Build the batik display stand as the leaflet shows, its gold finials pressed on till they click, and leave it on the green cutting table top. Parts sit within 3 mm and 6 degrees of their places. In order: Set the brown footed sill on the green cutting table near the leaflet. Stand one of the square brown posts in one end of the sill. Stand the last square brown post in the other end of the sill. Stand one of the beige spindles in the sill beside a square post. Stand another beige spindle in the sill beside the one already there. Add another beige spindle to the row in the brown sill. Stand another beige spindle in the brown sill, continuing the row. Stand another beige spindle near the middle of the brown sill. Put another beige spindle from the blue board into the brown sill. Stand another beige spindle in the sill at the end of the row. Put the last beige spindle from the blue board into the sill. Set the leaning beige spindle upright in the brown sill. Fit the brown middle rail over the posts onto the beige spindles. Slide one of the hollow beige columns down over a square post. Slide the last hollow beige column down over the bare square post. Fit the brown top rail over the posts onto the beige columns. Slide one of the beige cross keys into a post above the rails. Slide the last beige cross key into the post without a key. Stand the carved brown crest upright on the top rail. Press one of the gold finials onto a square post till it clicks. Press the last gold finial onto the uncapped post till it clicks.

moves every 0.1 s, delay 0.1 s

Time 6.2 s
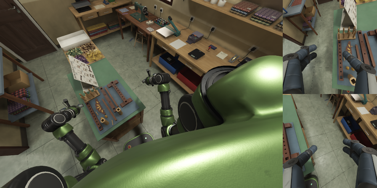C561 R514661376501568573591470527067t500457645i512542646m488542646e540655261 L373661306442568544577530556067t500542646i512458647m488458647e442655215 E474561

B505429549
B505427549
B505427550
B505427550
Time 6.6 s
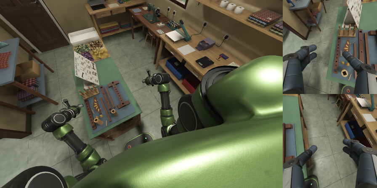C561 R514661375501568573591470527067t500457645i512542646m488542646e540655261 L373661306442568544577530556067t500542646i512458647m488458647e442655214 E474561

B506428550
B505428548
B505430547
B505433546
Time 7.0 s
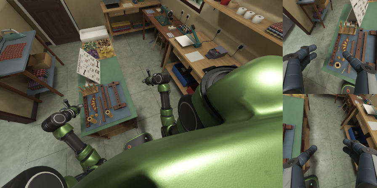C561 R514661375501568573591470527067t500457645i512542646m488542646e540655261 L373661306442568544577530556067t500542646i512458647m488458647e441655214 E474561

B505436544
B504439541
B503443539
B503447536
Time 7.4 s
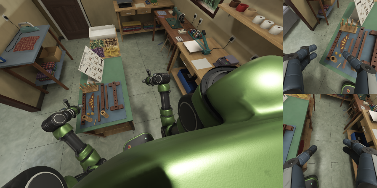C561 R514661375501568573592470527067t500457645i512542646m488542646e540655261 L372661305442568544577530556067t500542646i512458647m488458647e442655214 E474561

B503452533
B502457529
B502463526
B501468522
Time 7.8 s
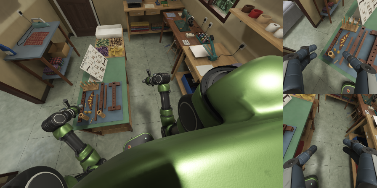C561 R514661375501568573592470527067t500457645i512542646m488542646e540655261 L372661305441568544577530556067t500542646i512458647m488458647e443655214 E474561

B501474518
B501480513
B501487509
B500493505
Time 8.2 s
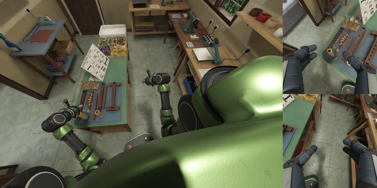C561 R514661375501568573592470527067t500457645i512542646m488542646e541655262 L372661305441568544577530556067t500542646i512458647m488458647e444655214 E474561

B500497504
B501495508
B502491517
B503485527
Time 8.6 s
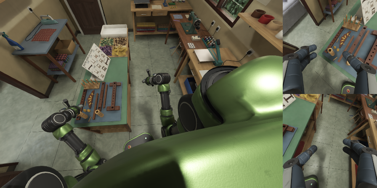C561 R515661375501568573591470527067t500457645i512542646m488542646e543655263 L373661306442568544577530556067t500542646i512458647m488458647e446655215 E474561

B504480536
B505475544
B505471552
B507467559
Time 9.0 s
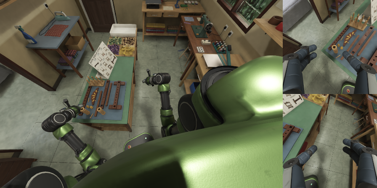C561 R515661375501568573591470527067t500457645i512542646m488542646e542655261 L373661306442568544577530556067t500542646i512458647m488458647e444655215 E474561

B508464566
B509461571
B509459576
B510457580
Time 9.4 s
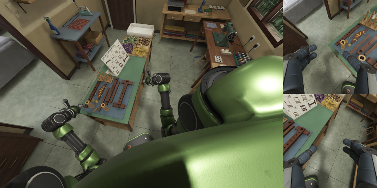C561 R514661376501568573591470527067t500457645i512542646m488542646e542655261 L373661306442568544577530556067t500542646i512458647m488458647e443655215 E474561

B511455584
B511453586
B512453587
B512453587
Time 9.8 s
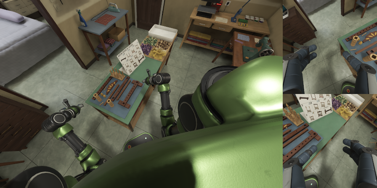C561 R514661375501568573591470527067t500457645i512542646m488542646e542655261 L373661306442568544577530556067t500542646i512458647m488458647e443655215 E474561

B511453586
B510454584
B510456581
B510458578
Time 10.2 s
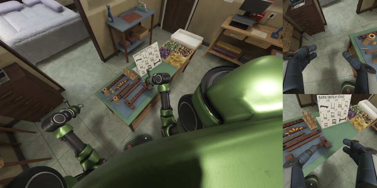C561 R514661375501568573591470527067t500457645i512542646m488542646e542655260 L373661305442568544577530556067t500542646i512458647m488458647e443655215 E474561

B509460573
B509463568
B508467561
B506471554
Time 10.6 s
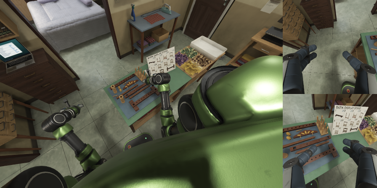C561 R514661375501568573592470527067t500457645i512542646m488542646e542655261 L372661306442568544577530556067t500542646i512458647m488458647e443655215 E474561

B505475547
B504479539
B503483530
B502488521
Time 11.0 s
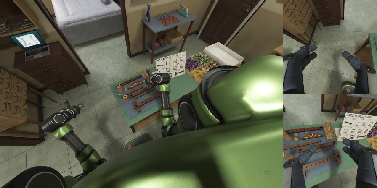C561 R514661375501568573592470527067t500457645i512542646m488542646e542655261 L373661305442568544577530556067t500542646i512458647m488458647e444655214 E474561

B501493512
hold
hold
hold
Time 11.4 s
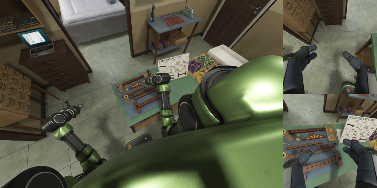C561 R514661375501568573592470527067t500457645i512542646m488542646e542655262 L373661305442568544577530556067t500542646i512458647m488458647e445655214 E474561

hold
hold
hold
R503511498496506503500
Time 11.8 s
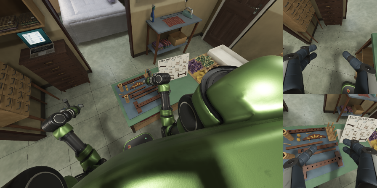C561 R515661375501568573591470527067t500457645i512542646m488542646e543655263 L373661305442568544577530556067t500542646i512458647m488458647e446655215 E474561

R504523495492512507500
R506539491487522511500
R507551489484528514500
R508559488482533516500
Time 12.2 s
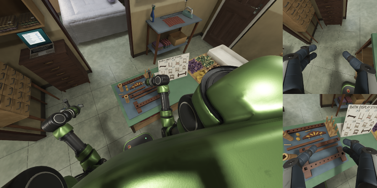C561 R516669374506575566597479515067t500457645i512542646m488542646e543655261 L373661305442568544577530556067t500542646i512458647m488458647e445655214 E474561

R508563487481535516500
R509564487481536516500
R509564487482537516500
R509564487482538515500
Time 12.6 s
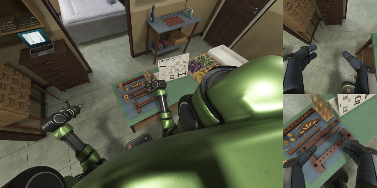C561 R519690370513589544598497479067t500457645i512542646m488542646e544655258 L373661305442568544577530556067t500542646i512458647m488458647e445655215 E474561

R508565488483538515500
R508565488483538514500
R508565489484538514500
R507563491485538513500
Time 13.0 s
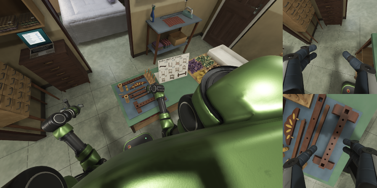C561 R521712365511598519580503440067t500457645i512542646m488542646e543655258 L373661305442568544577530556067t500542646i512458647m488458647e445655215 E474561

R505560493486536513500
R503551495490528510500
R502540497494519506500
R501524498497509503500
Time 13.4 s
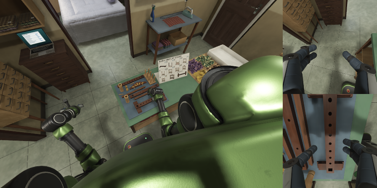C561 R523731363501600502552501414067t500457645i512542646m488542646e543655263 L373661305442568544577530556067t500542646i512458647m488458647e445655214 E474561

hold
hold
hold
hold
hold
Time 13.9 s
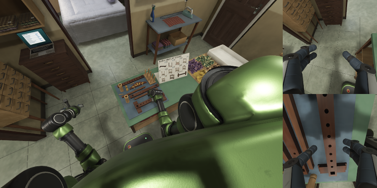C561 R523735363500600500547500412067t500457645i512542646m488542646e542655265 L373661305442568544577530556067t500542646i512458647m488458647e445655215 E474561

hold
R500500500
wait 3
R500505499500501500500t500504500i500496500m500496500
R499512499t500505500i500495500m500495500
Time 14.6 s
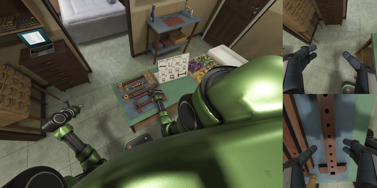C561 R523735363500600500547500412067t500457645i512542646m488542646e542655265 L373661305442568544577530556067t500542646i512458647m488458647e445655214 E474561

R499519499t500505500i500495500m500495500
R499523499t500505500i500495500m500495500
R500524498t500505500i500495500m500495500
R500522499t500505500i500495500m500495500
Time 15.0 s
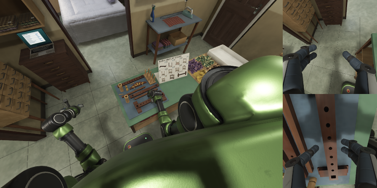C561 R522741363500600500546500411056t500463645i512536646m488536646e542655267 L373661305442568544577530556067t500542646i512458647m488458647e445655215 E474561

R500516499t500505500i500495500m500495500
R500511499t500505500i500495500m500495500
Rt500505500i500495500m500495500
Rt500505500i500495500m500495500
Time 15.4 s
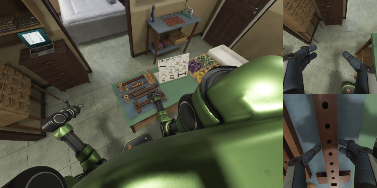C561 R522747363500600500546500411044t500469645i512531647m488531647e542655270 L373661305442568544577530556067t500542646i512458647m488458647e445655214 E474561

Rt500505500i500495500m500495500
Rt500499500i500495500m500495500
Rt500506498i500495499m500495499
Rt500521493i500485496m500485496
Rt500533485i500477491m500477491
Rt500535483i500474490m500474490
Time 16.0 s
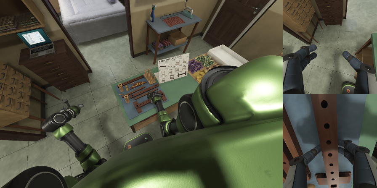C561 R522748363500600500546500411035t500473645i512525647m488525647e542655270 L373661305442568544577530556067t500542646i512458647m488458647e445655214 E474561

Ri500472489m500472489
hold
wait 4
R501489499
R503478500
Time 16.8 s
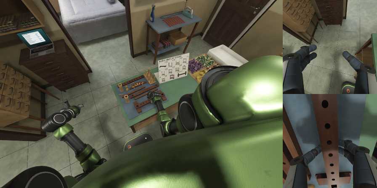C561 R522748363500600499546500411033t500475644i512525646m488525646e542655270 L373661305442568544577530556067t500542646i512458647m488458647e445655214 E474561

R512463505499499500500
R523453512497498499500
R537446520
R546445526498499498500
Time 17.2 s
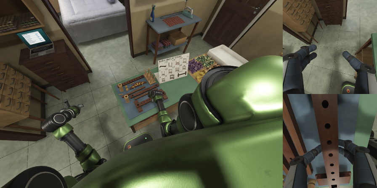C561 R525739364500600498547499412033t500475644i512525646m488525646e542655268 L373661305442568544577530556067t500542646i512458647m488458647e445655214 E474561

R554446529
R557448530
R559449531
R559451531500501500500
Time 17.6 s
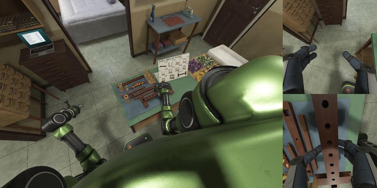C561 R541722373502600497548496412033t500475644i512525646m488525646e543655274 L373661305442568544577530556067t500542646i512458647m488458647e445655214 E474561

R559451531
R560451531
R560451531
R560451530
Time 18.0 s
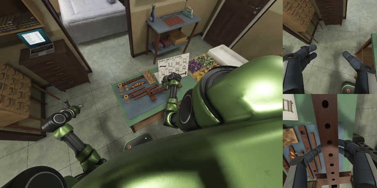C561 R560706384501600497547497412033t500475644i512525646m488525646e547653286 L373661305442568544577530556067t500542646i512458647m488458647e445655214 E474561

R559451530
R559451530
R559451530
R559450530
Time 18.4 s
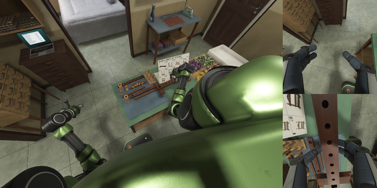C561 R579691394501600497547496412033t500475644i512525646m488525646e556647301 L373661305442568544577530556067t500542646i512458647m488458647e445655214 E474561

R559450530
R559449529
R558449529
R558449529t500533485
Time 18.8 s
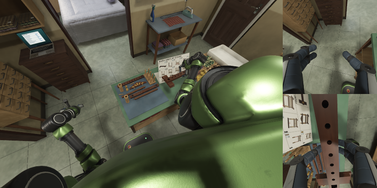C561 R599676405501600496547496412033t500475644i512525646m488525646e568636315 L373661305442568544577530556067t500542646i512458647m488458647e445655214 E474561

R557450528
R556451526500501499500
R547458522
R536466516
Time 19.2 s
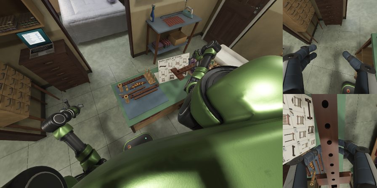C561 R617661415501600496547496412033t500475644i512525646m488525646e580619328 L372661305442568544577530556067t500542646i512458647m488458647e445655214 E474561

R521478508
hold
hold
R499496499
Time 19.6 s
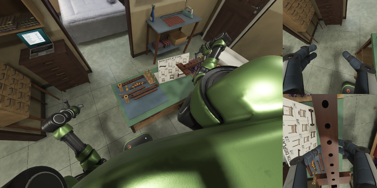C561 R627653419502600496546496412033t500475644i512525646m488525646e587606334 L372661305442568544577530556067t500542646i512458647m488458647e445655214 E474561

hold
hold
hold
hold
hold
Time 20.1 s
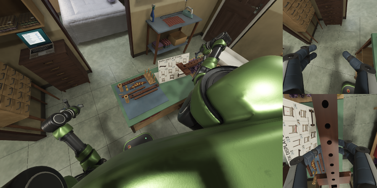C561 R627653420502600496546496411033t500475644i512525646m488525646e587606334 L372661305442568544577530556067t500542646i512458647m488458647e445655214 E474561

R498497497
hold
hold
hold
hold
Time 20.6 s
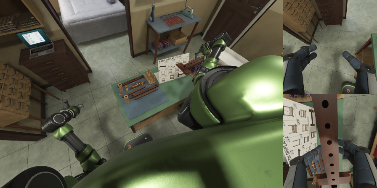C561 R627653419502600496546496412033t500475644i512525646m488525646e587607334 L372661305442568544577530556067t500542646i512458647m488458647e445655214 E474561

R499498498 L499500498
R499500498e501501501 L499503498e499503501
R499504498e501505501 L499507498e499507501
R499509498e501510501 L499512498e499513501
R499514498e501515501 L499516498e499517501
R499518498e501519501 L500520498e499522501
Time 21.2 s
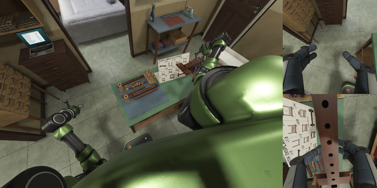C561 R627653420502600496546496412033t500475644i512525646m488525646e587607334 L372661305442568544577530556067t500542646i512458647m488458647e445655214 E474561

R499522498e501523501 L500525498e499525501
R499526498e501526501 L500529498e500527500
R499530498e500527501 L499533498e501528499
R499531498e500527500 L499534498e501528499
